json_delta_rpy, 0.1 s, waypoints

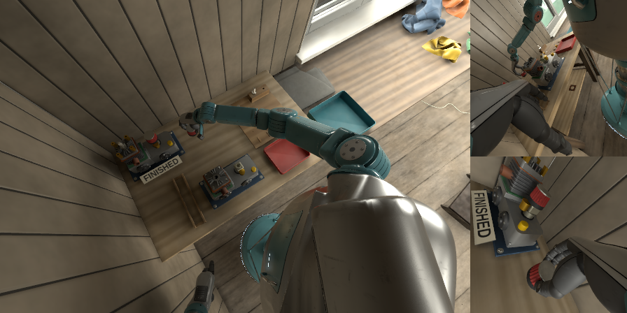R 633 -334 80, 6 -1 -100, 100 -2 6, 37, tips 16 19 124, 24 72 125, 6 72 125. L 280 183 173, 0 0 -100, -34 94 0, 64, tips 15 7 124, 15 -100 125, 7 -44 75. Base. Camera 234 21 993, 16 -31 -94, -92 -38 -3

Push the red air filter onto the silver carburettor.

{"right": {"position": {"x": -119.1, "y": 42.1, "z": 71.4}, "rotation": {"roll": 0.2, "pitch": 0.5, "yaw": 30.3}, "grip": 0.23, "thumb": {"thumb_x": 1.5, "thumb_y": 25.6, "thumb_z": -6.4}, "index": {"index_x": -0.9, "index_y": -12.1, "index_z": -3.0}, "middle": {"middle_x": 0.0, "middle_y": -12.5, "middle_z": -3.5}}, "left": {"position": {"x": 0.6, "y": -0.2, "z": 0.3}, "rotation": {"roll": 0.2, "pitch": 0.1, "yaw": -0.2}, "thumb": {"thumb_x": 0.1, "thumb_y": -0.1, "thumb_z": 0.1}, "index": {"index_x": 0.1, "index_y": -0.8, "index_z": -0.1}, "middle": {"middle_x": 0.0, "middle_y": 0.0, "middle_z": 0.1}}}
